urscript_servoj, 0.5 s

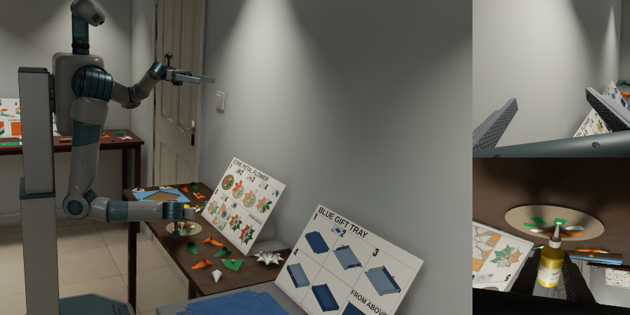R joints -11 -6 27 107 -115 90 95, 437 -163 49, 45 78 -42, -87 50 0, 37. L joints 59 47 -45 138 41 -47 -136, 585 59 593, 66 -75 -7, -75 -66 3, 128. Torso joints 833. Camera -122 -1799 758, 42 87 -25, 91 -41 7
servoj([-0.1889, -0.1059, 0.4723, 1.8732, -2.0137, 1.5697, 1.6597]) # right
rq_move(182) # right
servoj([1.0273, 0.8275, -0.7831, 2.4167, 0.7082, -0.8173, -2.3703]) # left
rq_move(0) # left
set_torso([0.833])

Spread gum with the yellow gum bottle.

servoj([-0.1341, -0.0811, 0.4660, 1.8286, -2.0189, 1.5671, 1.6780]) # right
rq_move(199) # right
